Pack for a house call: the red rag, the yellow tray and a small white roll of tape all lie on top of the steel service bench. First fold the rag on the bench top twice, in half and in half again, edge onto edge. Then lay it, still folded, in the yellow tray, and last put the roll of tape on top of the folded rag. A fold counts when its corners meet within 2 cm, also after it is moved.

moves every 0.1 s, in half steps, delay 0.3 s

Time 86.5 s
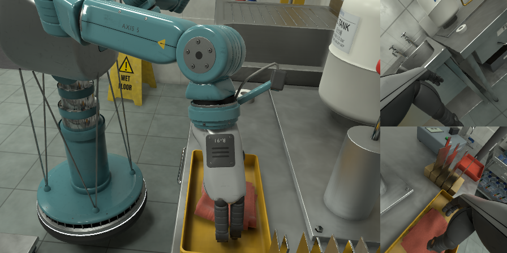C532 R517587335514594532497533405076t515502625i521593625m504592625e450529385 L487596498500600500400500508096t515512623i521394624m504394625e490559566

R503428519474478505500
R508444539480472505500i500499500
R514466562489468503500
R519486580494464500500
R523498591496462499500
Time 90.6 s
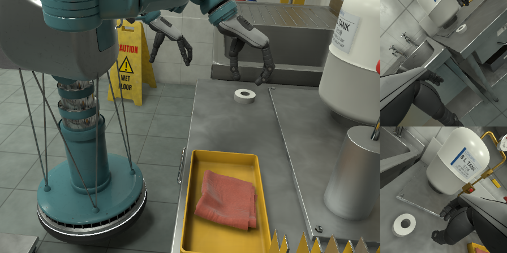C532 R536574420506600496590493457038t516520625i521573626m504573626e452528386 L487596498500600500400500508096t515512623i521394624m504394625e490559566

R489500435494536492500t500497501i500504501m500502501
R489500435492538492500i500503501e493496496
R490502433491538493500
R490502433493536494500
R487502434494536492500
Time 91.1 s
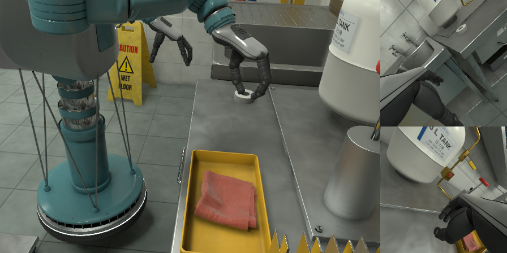C532 R533574401511599488569484429023t515529623i521565624m504568624e448529384 L487596498500600500400500508096t515512623i521394624m504394625e490559566

R487500434494536492500
R489502435494536492500
R491502433494536492500
R490502433494536492500
R489500435493536494500
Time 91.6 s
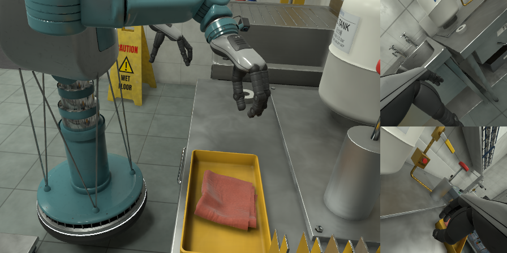C532 R530574383512597478540475412030t515525624i521569625m504569625e448529384 L487596498500600500400500508096t515512623i521394624m504394625e490559566

R489502435493538494500e516500509
R490506437494538492500e520500510
R490512437494534492500
R492526440495522495500
R493538442497512497500
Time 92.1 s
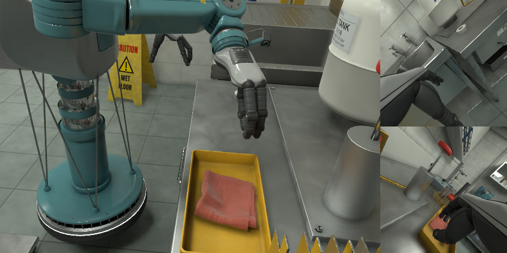C532 R527574365509595470508469405030t515525624i521569625m504569625e450530385 L487596498500600500400500508096t515512623i521394624m504394625e490559566

R494542455
R496538468
R500522484
hold
hold
